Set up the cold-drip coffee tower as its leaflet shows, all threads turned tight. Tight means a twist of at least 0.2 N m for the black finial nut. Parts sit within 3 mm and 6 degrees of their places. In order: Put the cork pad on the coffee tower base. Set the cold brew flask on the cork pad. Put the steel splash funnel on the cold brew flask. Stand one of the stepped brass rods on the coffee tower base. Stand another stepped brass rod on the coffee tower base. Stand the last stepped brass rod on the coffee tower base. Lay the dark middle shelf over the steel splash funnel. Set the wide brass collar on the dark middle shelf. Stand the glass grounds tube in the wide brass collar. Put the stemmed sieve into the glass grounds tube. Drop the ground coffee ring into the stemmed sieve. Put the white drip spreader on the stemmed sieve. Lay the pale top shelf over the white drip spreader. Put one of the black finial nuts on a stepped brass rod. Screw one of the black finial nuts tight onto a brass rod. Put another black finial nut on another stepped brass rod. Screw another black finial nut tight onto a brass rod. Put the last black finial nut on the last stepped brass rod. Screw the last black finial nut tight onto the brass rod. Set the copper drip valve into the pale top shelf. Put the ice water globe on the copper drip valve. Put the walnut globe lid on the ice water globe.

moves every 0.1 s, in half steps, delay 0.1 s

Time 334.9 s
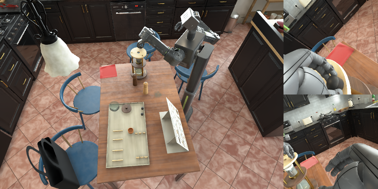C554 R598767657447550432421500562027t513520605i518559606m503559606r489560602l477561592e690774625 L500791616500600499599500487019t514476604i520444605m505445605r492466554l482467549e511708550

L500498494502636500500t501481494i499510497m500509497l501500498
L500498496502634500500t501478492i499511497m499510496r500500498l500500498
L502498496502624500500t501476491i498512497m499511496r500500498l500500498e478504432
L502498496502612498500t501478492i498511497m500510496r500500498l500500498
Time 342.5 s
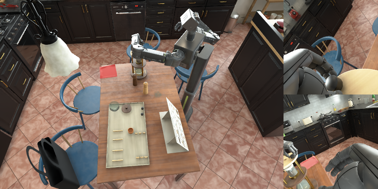C554 R597767657447550432421500562027t513520605i518559606m503559606r489560602l477561592e690775625 L500792615499600498473498404024t512479604i519442605m505442605r491464547l482465543e495730523

L504498494502408500500r500500501l500501501e530408526
L504498494500400500500t500502500m500499500r500501504l500500502e516462524
L500498496500386500500i500499500r500501503l500501503
L498496500504374502500
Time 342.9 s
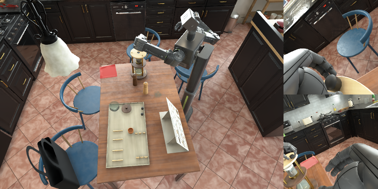C554 R598767657447550432421500562027t513520605i518559606m503559606r489560602l477561592e690775625 L500792615501600498531498405028t512481604i519441605m505440605r491465549l481465544e499713526

L496496500504370504500r500500502l500500502e520502572
L500496502502368504500l500500501
L500498500500366502500l500500501e545494604
L502500498498366502500r500500502l500500501e565478616
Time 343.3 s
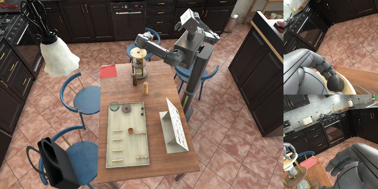C554 R597767657447550432421500562027t513520605i518559606m503559606r489560602l477561592e690775625 L500791615501600500589499454029t512482604i519440605m505440605r491465552l481466547e502714536

L502498496498368502500e577476616
L504496496498400502500l501500501
L504496496498444502500r500500502
Ll500500501
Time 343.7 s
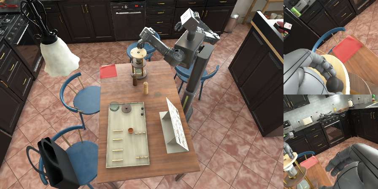C554 R598767658446550432421500562027t513520605i518559606m503559606r489560602l477561592e690775625 L500791616500600501598500522029t512482604i519440605m505440605r491465554l481466548e512711553

Ll500500501
Lr500501501
Lt500499500m500502500l501501502
Lt500496500i501503500m500505500
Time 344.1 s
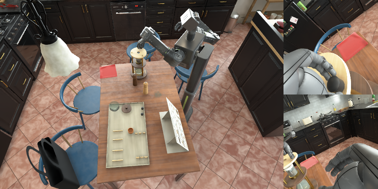C554 R597767657447550432421500562027t513520605i518559606m503559606r489560602l477561592e690775625 L500791615500600500596500526029t512482604i519440605m505440605r491466555l481466549e514711555

L502498498500502500500
L500498496500506500500t500496500m500504500e504492500
L500498496500514500500t500497500i500503500e504488498
L500498496500548500500t501490497i499504499m500505498r500500499l500500499
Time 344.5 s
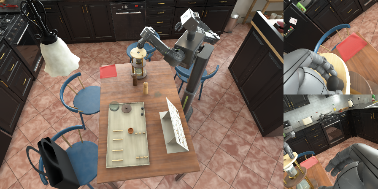C554 R597767657447550432421500562027t513520605i518559606m503559606r489560602l477561592e690775625 L500791615500600500597500524022t513478604i520443605m505445605r491466556l482467550e514711555

L500500496500588500500t502479493i498509498m500510496r500500497l500500498e466486440
L502500494500620498500t501483494i499506498m500508496e433516402
L502498494502632498500t501483495i499508498m500508497l501500498
L500498496502636500500t501482493i499509497m499509496r500500498l501499498
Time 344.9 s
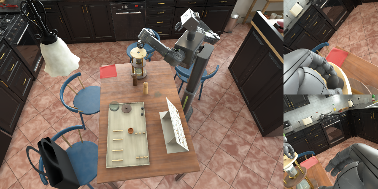C554 R598767657446550432421500562027t513520605i518559606m503559606r489560602l477561592e690774625 L500791615500600499596499473018t514475604i520444605m505446605r491467553l482467548e509709547

L500498496502636500500t501480493i499510497m499510496r500500498
L502498496502628500500t501478492i499512497m499512496r500500498l500500498
L502498496502616498500t501477491m500512495r500500498l500500498
L500498496502604498500t500478492m500511496r500500498
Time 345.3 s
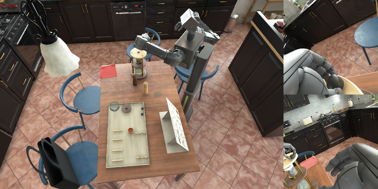C554 R597767657446550432421500562027t513520605i518559606m503559606r489560602l477561592e690774625 L500791615500600498548499413017t514475604i520444605m504447605r492467551l482466546e500713530

L498498498502596500500t500481493i498509497m500509496r500500498l500500498e484532474
L498498500504592500500t499485495i498507498m500507497r500499498
L498498500504594498500t499488497i499506499m500506498l500499498
L498498498502608498500t499490497i499505499m501505498
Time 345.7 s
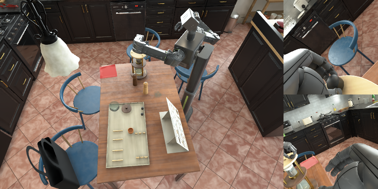C554 R598767657446550432421500562027t513520605i518559606m503559606r489560602l477561592e690774625 L500791615499600499493499400017t513475604i520444605m504447605r492466549l482466544e497718524

L500500496502624498500t499491498m501504499r500499499e494602532
Re500502502 L502500496502634496500t499493498i499504499m501503499
L504498498502630496500m500503499r500499499
L504498498502592496500t499493498i500503499r500499499
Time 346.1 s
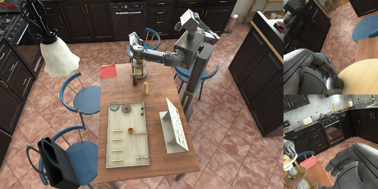C554 R597767657446550432421500562027t513520605i518559606m503559606r489560602l477561592e690775626 L499791615499600500428499431018t513476604i520444605m505446605r492465548l482465543e495735527

L504498498500548498500t499492498i500504499
Lt499491498m500504499
L502498494t499489497i499506499m500505498
hold
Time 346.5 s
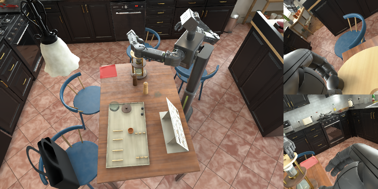C554 R597767657447550432421500562027t513520605i518559606m503559606r489560602l477561592e690775625 L500791615500600500410500456018t512476604i520444605m505446605r492464547l482465543e498739537

hold
Lt500491497i499505498
L502498498500498500500t500494498i500503499m500503499
L500498496500484500500t500498500i500501500m500501500
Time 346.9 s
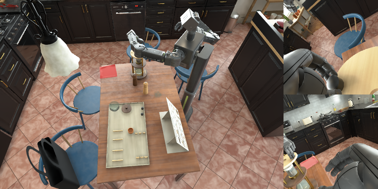C554 R597767657447550432421500562027t513520605i518559606m503559606r489560602l477561592e690775625 L500791615500600500410500455018t512476604i520445605m505446605r492464547l482465543e498739537

L500498496500464500500t500500501i500499500m500499500
L500500496500430500500t500501500i500498500m500499500
L500500496500398500500t500501500i500498500m500498500e484458424
L500498496502378500500t501502499i500497500m500498500
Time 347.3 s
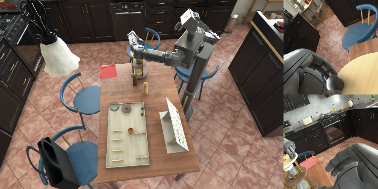C554 R597767657447550432421500562027t513520605i518559606m503559606r489560602l477561592e690775625 L500792615500600499426499433021t511478605i520443605m505445605r492464547l482465543e496738532

L504498496502374500500t501504500i500496500m500496500
L506496496504386500500e520376492
L506496498504402500500t500502500i500499500m500497500r500500501l500500501
L504496496504412500500t500501500r500501503l500501503e548376546
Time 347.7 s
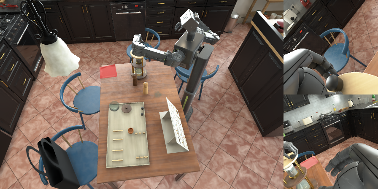C554 R597767657447550432421500562027t513520605i518559606m503559606r489560602l477561592e690775626 L500792615499600499489499401029t512481604i520439605m505441605r492464547l482465543e496723523

L502500494500408498500e530436534
L502498494500398500500r500501505l501502504e502504516
L498496498502386502500l500500503
L494494498504376504500
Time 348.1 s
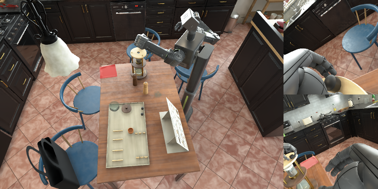C554 R598767657446550432421500562027t513520605i518559606m503559606r489560602l477561592e690775625 L501792615501600498544498410029t512482604i520439605m505440606r492466551l482467547e501710529

L496496500502368504500r500500502l500500501
L500496500500366502500l500500501e537506598
L504498500498366502500r500500502e551496606
L504498498498366502500l500500501e573480616
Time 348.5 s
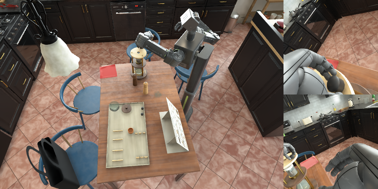C554 R597767657447550432421500562027t513520605i518559606m503559606r489560602l477561592e690774625 L500792615501600500594499467030t512482604i520439605m505440605r492466554l482466548e503713539

L504498496498386504500l501501501e569486600
L502496496498426504500l501501501
hold
hold
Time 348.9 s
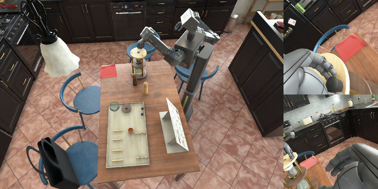C554 R598767657447550432421500562027t513520605i518559606m503559606r489560602l477561592e690774625 L500791615500600500597500526030t512482604i520439605m505440605r492466555l482467550e514711555

hold
hold
L502498498500502500500t501495500i500504500m500506500
hold
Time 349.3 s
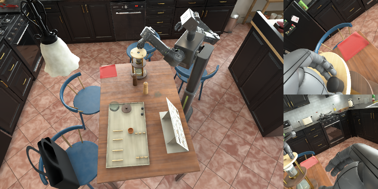C554 R597767657447550432421500562027t513520605i518559606m503559606r489560602l477561592e690774625 L500792615500600499596500528029t512482604i520440605m505440605r492466555l482467550e514711556

L502498496500508500500i500505500
L500498496500518500500t500497499i499501500m500502499
L500498496500556500500t501485496i499506499m500507497r500500499l500500499e488480468
L500500496500596498500t502478492i499509497m500510495r500500497l500500498e464484434
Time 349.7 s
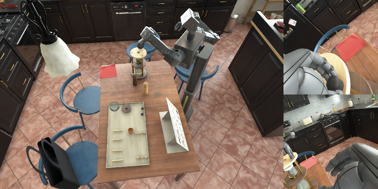C554 R597767657447550432421500562027t513520605i518559606m503559606r489560602l477561592e690774625 L500792615500600499598500521021t513478604i520444605m505445605r492466555l482467550e514711555

L502498494500624498500l501500498e437510402
L502498494502636498500t501479492i499509497m499511495l501500498
L500498494502638498500t500479492i498510497m499512495r500500498l501500498
L500498496502636500500m499511495r500500498l500500498
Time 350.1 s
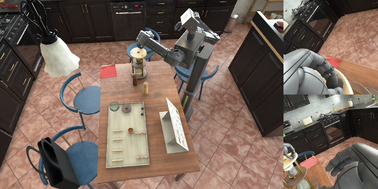C554 R597767657446550432421500562027t513520605i518559606m503559606r489560602l477561592e690775625 L500792615500600499587499451017t515475604i520445605m505445605r492466552l483467547e505711541

L502498496502628500500t499482493i499509497m500510496r500500498l500500498
L504498496502618500500t498483494i499508497r500500498l500500498e476524438
L500498496502610498500t498485495i499507498m500508497r500500498
L498496498504602498500i499506498r500500498l500499498e470580454
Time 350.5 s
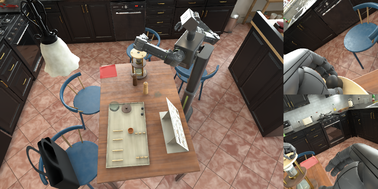C554 R598767657446550432421500562027t513520605i518559606m503559606r489560602l477561592e690775625 L500792615499600498530498405017t514475604i520445604m505445605r492466550l482467545e499713527

L496496500504600498500t498485495e470612464
L496498498504606498500r499499498
L498498496502620498500t498485495l500499499
L502496496502632498500
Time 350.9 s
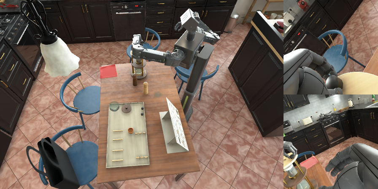C554 R597767657447550432421500562027t513520605i518559606m503559606r489560602l477561592e690775625 L499792615499600498469498405018t514475604i520445604m505445605r492466548l482466543e494729522

L504496498502638496500e521554592
L506496498502612496500t498483494i499507498m500509496r500499499l500499500e525520588
L506496498502566496500
L504496498
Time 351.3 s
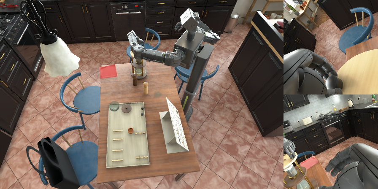C554 R597767657447550432421500562027t513520605i518559606m503559606r489560602l477561592e690774625 L500792615500600500413500450018t513475604i520445604m504445605r491465547l482465543e497740533

Lt498486495i499506498m501508497r500499500
L502496494500502500500t497489497i499504499m501507498
hold
Lt498490497m500507498
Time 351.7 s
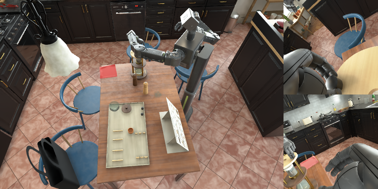C554 R597767657447550432421500562027t513520605i518559606m503559606r489560602l477561592e690774625 L500792615500600500410500456018t512476604i520445604m506444605r491464547l482465543e498740536

L500496498500490500500t500495499i500502500m500503499
L500496498500474500500t501500500i501500500m500500499
L500498496500444500500t501501500i500499500m500499500e484484452
L500498496500410502500t501501500i500498500m500499500
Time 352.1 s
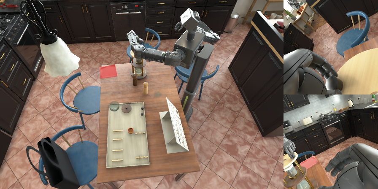C554 R597767657447550432421500562027t513520605i518559606m503559606r489560602l477561592e690774625 L500792615500600500415500448021t511477604i520445605m506443605r491464547l482465543e497740535

L500498494500386500500t501501500i499497500m500498500e486442422
L502498496502374500500t501502500i500497500m500498500
L504498496504380498500e512386474
L504496498504394498500
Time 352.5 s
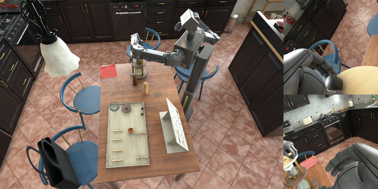C554 R597767657447550432421500562027t513520605i518559606m503559606r489560602l477561592e690775625 L499792615499600498466498406025t512479604i520441605m506441605r491464547l482465543e495731524

L504496496502406498500t500501500m500499500e532392524
L504498494500404500500t500502500r500500503l500500502e520446524
L502498496500392500500i500499500r500502505l500502504
L498498498502380502500r500503505l501502505
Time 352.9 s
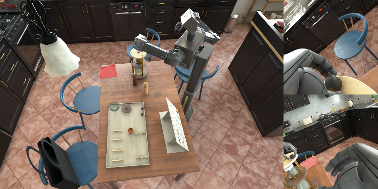C554 R598767657447550432421500562027t513520605i518559606m503559606r489560602l477561592e690775625 L500792615501600498524498403027t512480604i520441605m506440605r491464548l482465544e499713526

L498496500504372504500r500502504
L498496500502368504500l501501502e525506582
L500496500500366504500r500500502l500500501e537500596
L502498498500366502500i500500501l500500501e551494608
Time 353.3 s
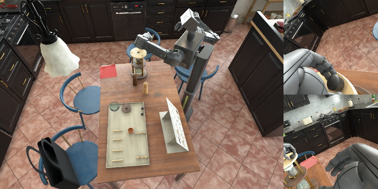C554 R597767657447550432421500562027t513520605i518559606m503559606r489560602l477561592e690774625 L500792615501600500585499447029t512481604i520440605m506440605r492466553l482467548e501714534

L502500496498366502500r500500502l500500502e571480616
L502498496498386502500e569482600
L504496496498428502500
L504496496
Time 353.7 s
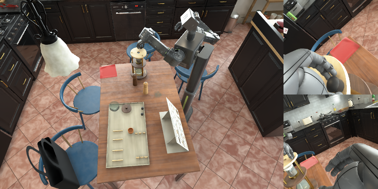C554 R597767657447550432421500562027t513520605i518559606m503559606r489560602l477561592e690774625 L500792615500600500598499517029t512481604i520440606m506440605r492466555l482467550e511711551

hold
hold
hold
Lt500496501i500506500m500505500
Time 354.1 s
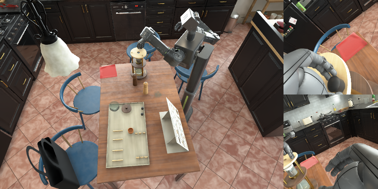C554 R597767657447550432421500562027t513520605i518559606m503559606r489560602l477561592e690774625 L500791615500600500597500525029t512481604i520440606m506440605r492466555l482467550e514711555

L502498498500502500500
L502498498500508500500t500495500m500505500
L500498496500518500500t501495499i500503499m499502499
L498500496500556500500t501490497i499506498m499504498r500500498l500500498
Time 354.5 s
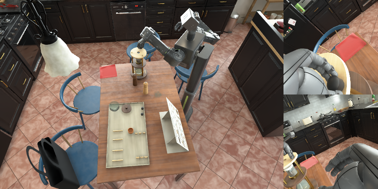C554 R598767657446550432421500562027t513520605i518559606m503559606r489560602l477561592e690774625 L500791615500600500597500522022t512479605i520444606m506445605r492466555l482467550e514711555

L500500496500594500500t501488497i499507498m499505498
L502500496500622500500t501488497r500500497l501500498e437514402
L502498496502634500500t500487497i499508498l501500498
L500498496502636498500t500488497r500500498
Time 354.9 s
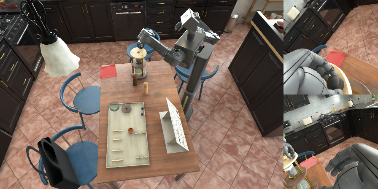C554 R598767657446550432421500562027t513520605i518559606m503559606r489560602l477561592e690774625 L500792615500600499595500468018t513477604i520445605m505446604r492466553l482467548e508709546

L500498496502636500500m500504499r500500498l500500498
L502500496502624500500t499491497i499507498m501503499r500500498l500500498e478506430
L502500496502612500500t499493498i499506499m501502500r500500498
L500498496502602498500t499495499i499505499m500501500r500499498l500499498
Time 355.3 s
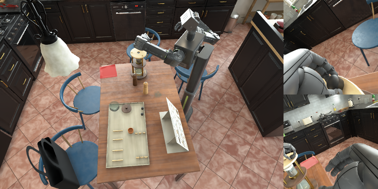C554 R597767657447550432421500562027t513520605i518559606m503559606r489560602l477561592e690774625 L500792615500600499545499411018t513477604i520445605m505446605r492467551l482467546e500713529

L498498498502596498500m500501500
L498498498504592500500t499495499
L498498498502594498500t499496499i500504499m500501500r500499500
L498500496502610498500i500503499m501500500r500499501l500500501e482612506
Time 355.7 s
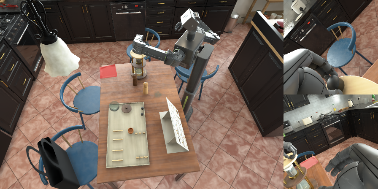C554 R597767657446550432421500562027t513520605i518559606m503559606r489560602l477561592e690775625 L500792615499600499489499401019t512477605i520445606m505446605r492466549l482466544e497719524

L500500496502624498500t499497499r500500502l500500502
L502500496502634496500t499498499m500499500r500500502e510578576
L504498498502624496500t500497499i499504499m499500499r500501502l500501502
L504498498502584496500t500494499i499505499m499502499r500500501
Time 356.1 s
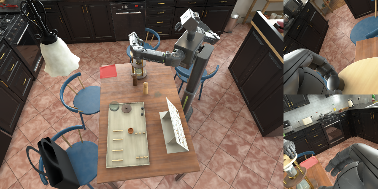C554 R597767657447550432421500562027t513520605i518559606m503559606r489560602l477561592e690774625 L499792615499600500425499433020t512478604i520445605m506445605r492465551l482466546e495736528

Lt501490498i499507499m500504499r500500499l500500499
Lt501485496i499509497m500506498r500500498l501499498
Lt501487496
Lt500490498i499507498m500503499r500500498l501499498
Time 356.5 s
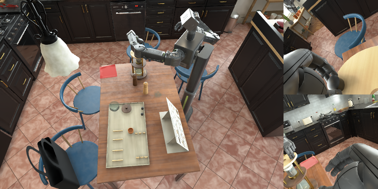C554 R597767657447550432421500562027t513520605i518559606m503559606r489560602l477561592e690774625 L500792615500600501410501456018t512476604i520446606m505447604r492466550l482466545e498740536

Lt500494499i499505499m500501500r500499498
L502498498t500495499l500499499
L502498498500496500500t500497499i500503499m500501500
L502498496500482500500t500499500i500501500m500501500r500501501l500500501
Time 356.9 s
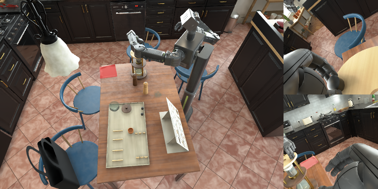C554 R597767657447550432421500562027t513520605i518559606m503559606r489560602l477561592e690774625 L500792615500600500411500455019t512477605i520445606m505447605r492465548l482465544e498740537

L500498496500460500500t500500499i500499500m500500499e488488464
L500500494500424502500t500501500i500498500m500499500
L500500494500394502500t501501500i500498500m500498500e484450424
L502498496500378500500t501502500i500497500m500497500
